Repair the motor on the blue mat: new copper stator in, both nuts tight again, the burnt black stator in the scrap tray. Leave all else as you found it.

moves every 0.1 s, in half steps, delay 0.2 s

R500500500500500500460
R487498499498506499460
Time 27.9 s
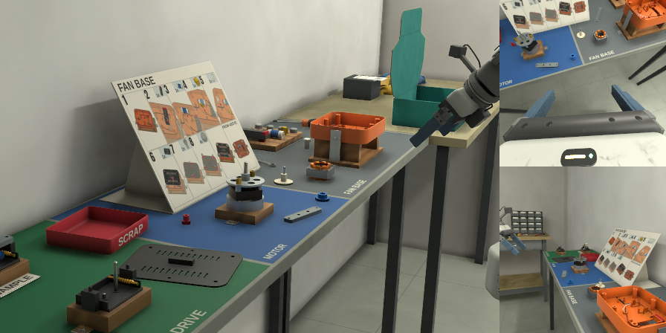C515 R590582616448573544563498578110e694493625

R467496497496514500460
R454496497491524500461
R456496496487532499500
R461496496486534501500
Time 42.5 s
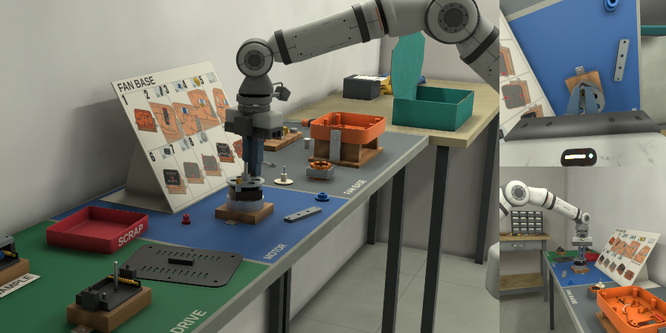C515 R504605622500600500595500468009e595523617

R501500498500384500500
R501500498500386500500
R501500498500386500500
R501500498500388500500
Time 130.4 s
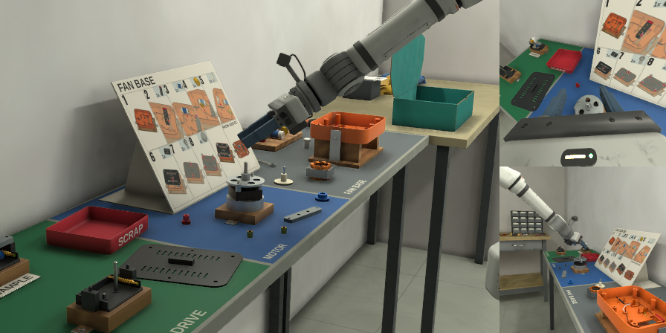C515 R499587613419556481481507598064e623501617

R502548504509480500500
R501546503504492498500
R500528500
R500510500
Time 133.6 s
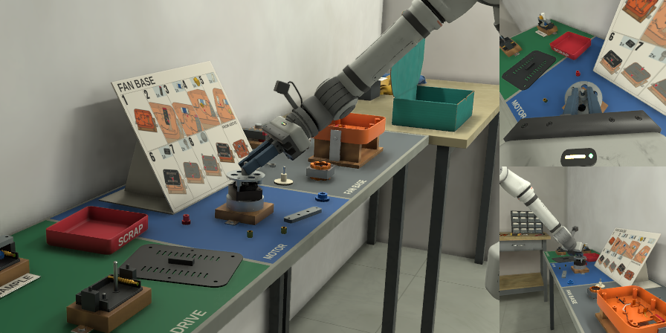C515 R500598613423557472466500594016e617504620

R515456513
R533462530
R557484549
R569510560
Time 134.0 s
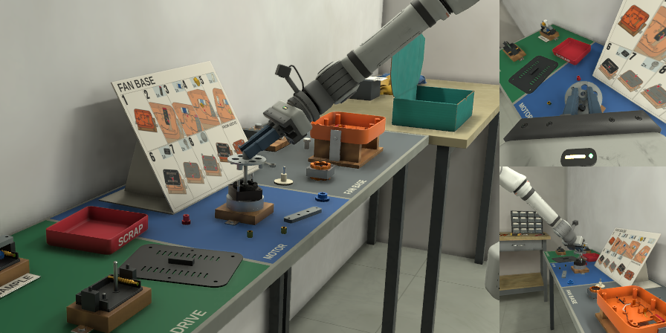C515 R504589616423557472466500594016e624501621

R566530558
R556540548
R539546533501498498500
R525548521
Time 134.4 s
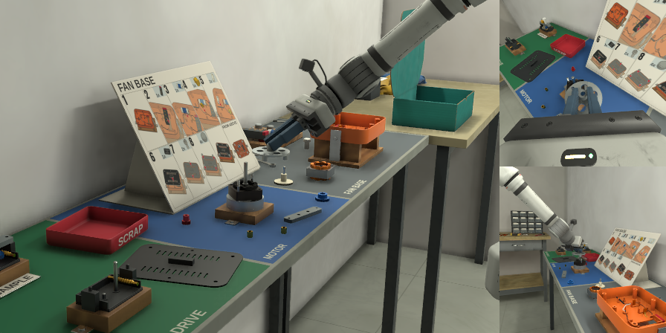C515 R516592627423557472466500594016e630498625

R514550512501496498500
R511550509500496500500
R507552504500494500500
R503552499
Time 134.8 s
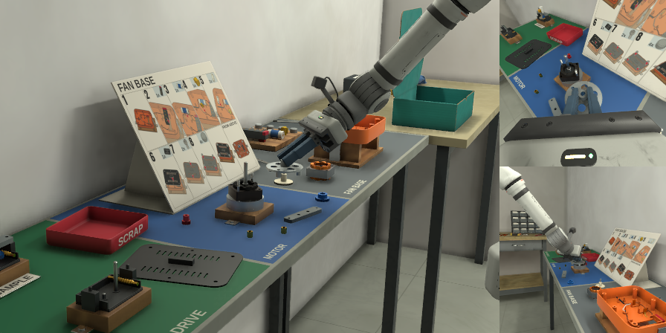C515 R521602631424558471464500593016e625501628

R501552498500496500500
R500550500
R500538500
R500524500500500500518
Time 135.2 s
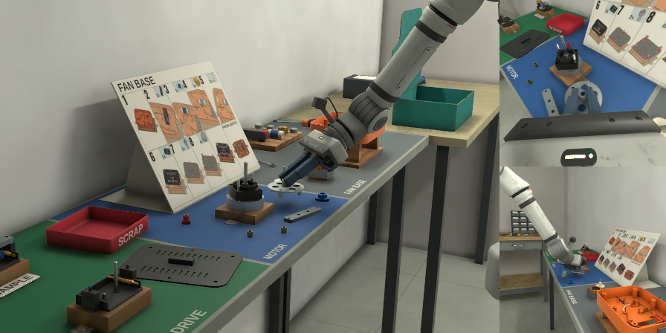C515 R522613631424557468461500592016e618505631

R502510501
hold
R500504500
hold
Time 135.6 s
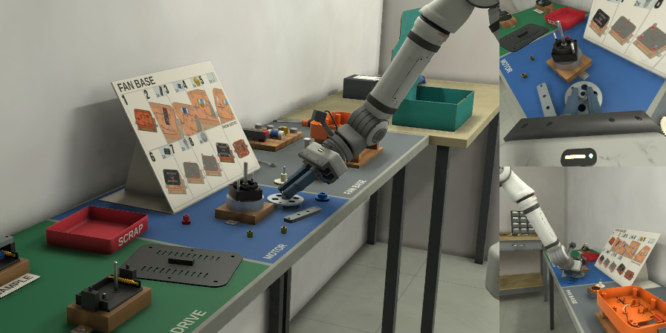C515 R522617631424557468461500592023e616507632

hold
hold
hold
R500474500
R497446498500502500500
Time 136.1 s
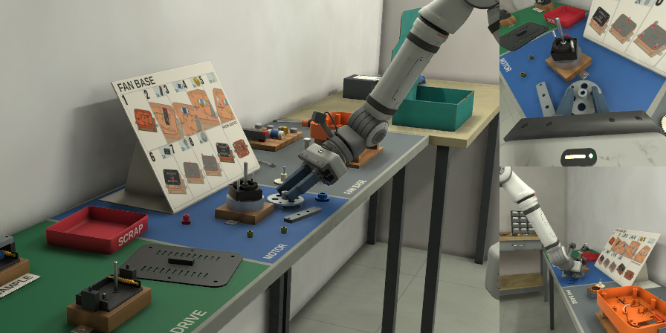C515 R521618631424557468461500592034e616507632

R488420489500504500500
R473414478500506500540
R454426460500506500500
R437444446500506500500
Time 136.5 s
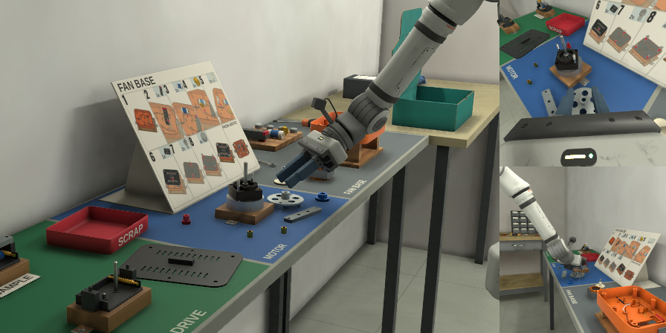C515 R520606630424557469463500593034e624501628

R425468437
R427488438
R448518454
R470542472
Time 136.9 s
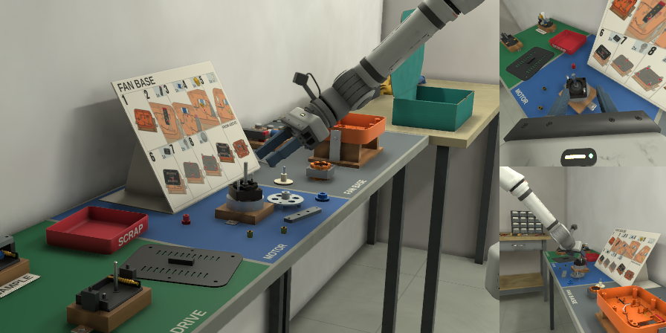C515 R506596618423558472466500594061e620503621

R490552490
R497550498
R500544500
R500534500
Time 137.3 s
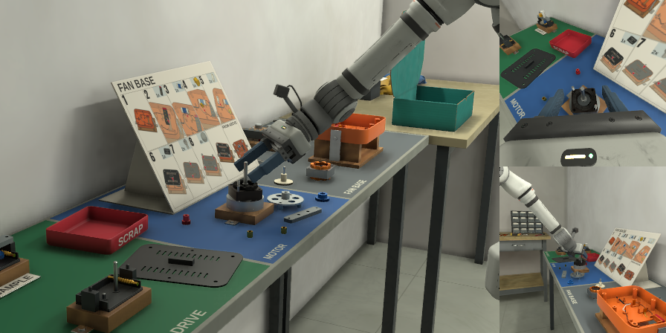C515 R500604613423558472466500594074e612507621

R500520500
R502506501
hold
R502500501500500500460
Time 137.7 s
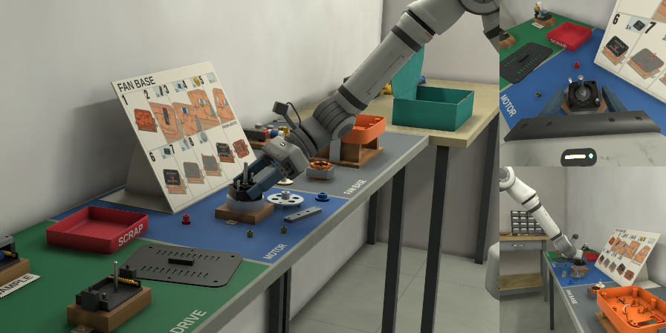C515 R500610613423557472466500594074e610509621

R500500500500500500460
R500500500500500500460
R501500498500500500460
R500500500500500500460
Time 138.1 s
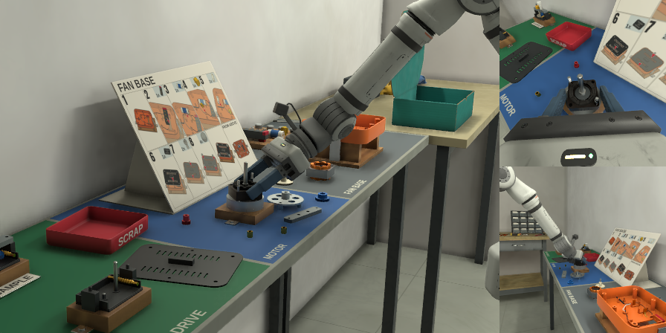C515 R500610613423557472466500594056e610509621

R500500500500500500490
R500500500500500500490
R500500500500500500490
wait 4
R500486500
R500474500
R500462500
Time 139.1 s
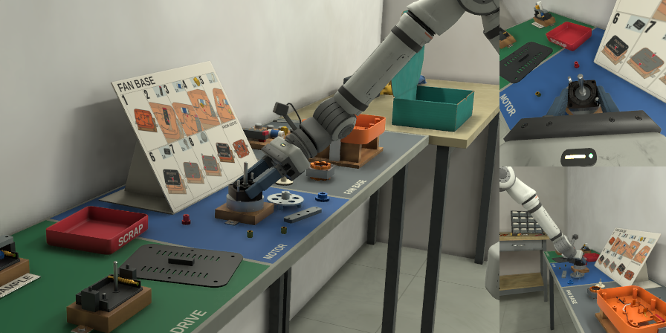C515 R500610613423557472466500594055e610509621

R502460501
R500460500
R500460500
R500452500
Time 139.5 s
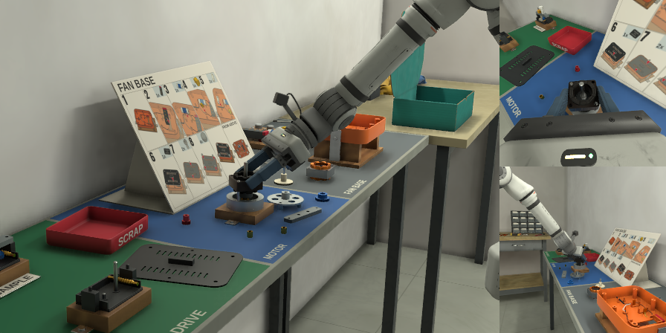C515 R500604613423558472466500594055e614506621

R498440499499502502500
R486430492502502505500
R469436482505504507500
R440466468508510507500
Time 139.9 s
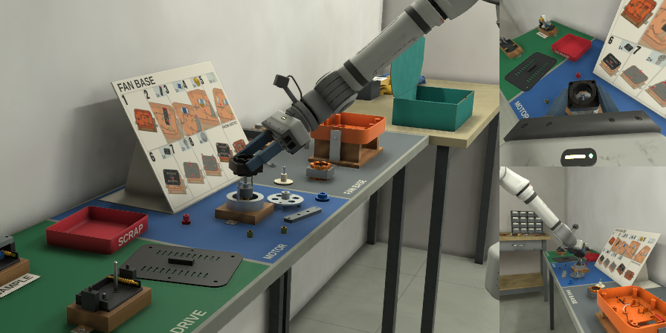C515 R500593613423557472466500594055e619503619

R416502457507518504500
R406522451508520502500
R407524449508520502500
R409520450506520501500
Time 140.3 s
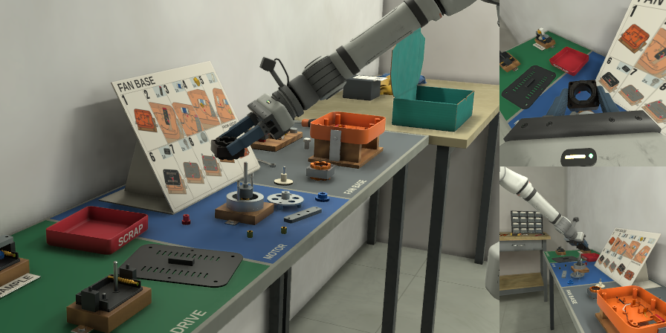C515 R486589606419556482475494597055e611508614

R409520450503522499500
R408520452501520498500
R407520449499520497500
R406522447496518495500
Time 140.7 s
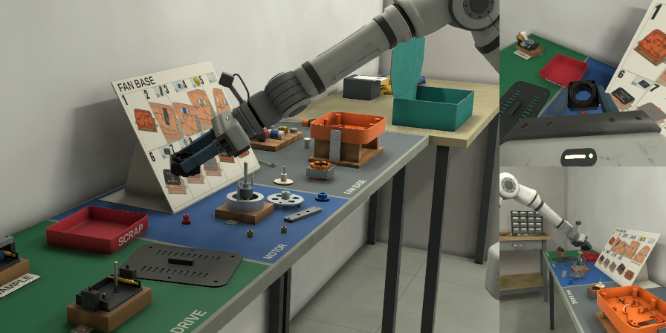C515 R467594596417556497490490599055e596521605

R406522447492516498500
R414520449490514501500
R420520455488510505500
R438524463490506506500
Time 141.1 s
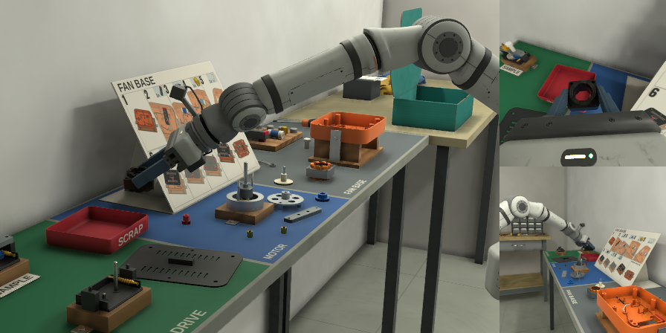C515 R447599586419559506503494600055e582544597

R460536477492504502500
R480534486
R492520493
R498504499
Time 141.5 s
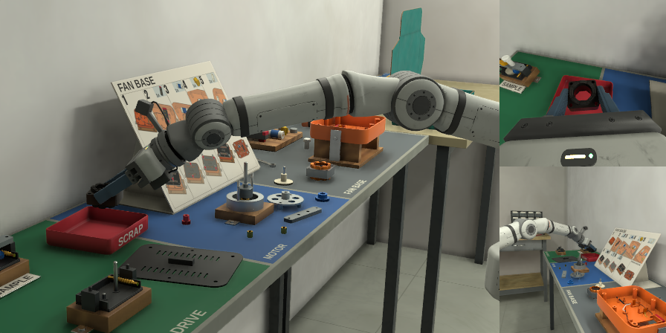C515 R436606579419558506508500600055e574565594

hold
hold
hold
hold
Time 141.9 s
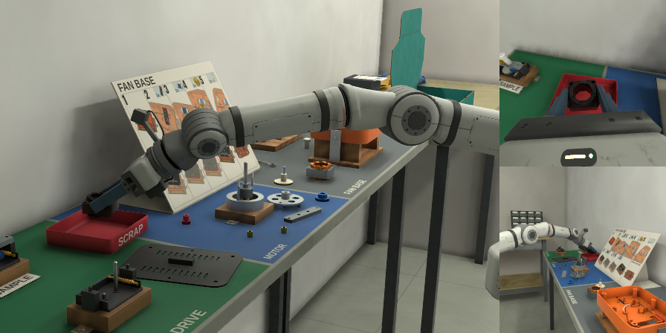C515 R435607579418558506507500600055e574566594

hold
R498518499
R497536498
R496544500
R498532499
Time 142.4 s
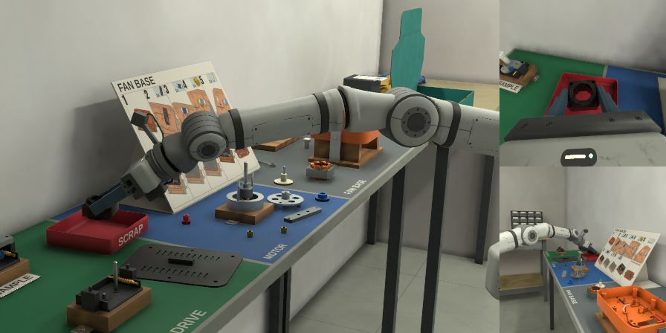C515 R434612579419558506507500600055e573569594

R502522501
R500516500500500500513
R500506500
hold
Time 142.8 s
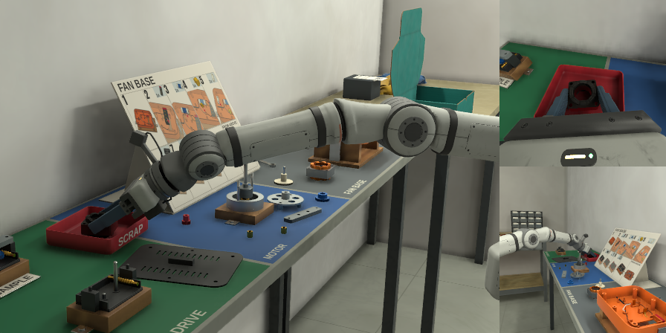C515 R434617579418558506507500600055e573572594

hold
R502502501
hold
hold
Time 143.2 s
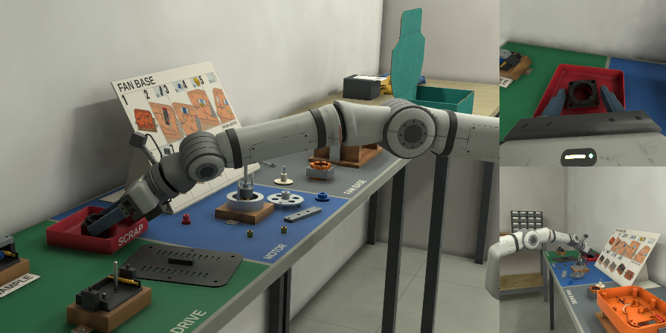C515 R434618579419558506507500600068e573572593

hold
R500476500
R503450502
R518432517499502502500
R537436537500506500524
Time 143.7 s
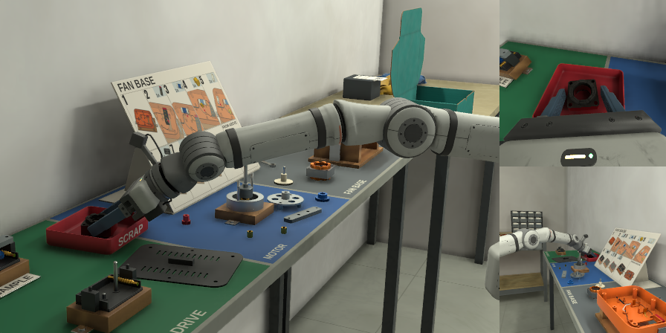C515 R434615579419558506507500600068e573569594

R556444559500512500500
R570456572500518500500
R577462578500520500500
R580464578501522498500
